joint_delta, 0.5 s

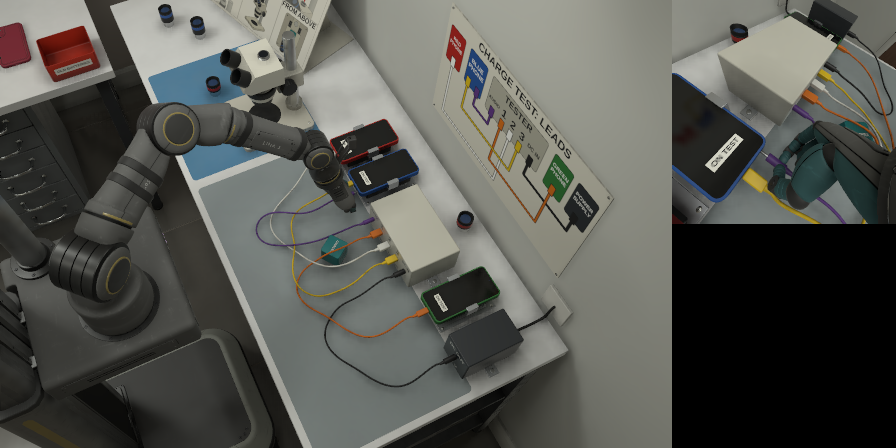R joints -43 69 -42 79 39 37 94, 585 111 39, 28 44 -86, 2 -89 -45, 0, tips 15 29 90, 16 45 92, 6 38 53. Torso joints 586. Base. Camera 219 -596 1300, 22 45 -87, 90 -43 0

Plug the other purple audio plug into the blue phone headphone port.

R504505499488498506503500t505528476i507474474m500499500 B500500500
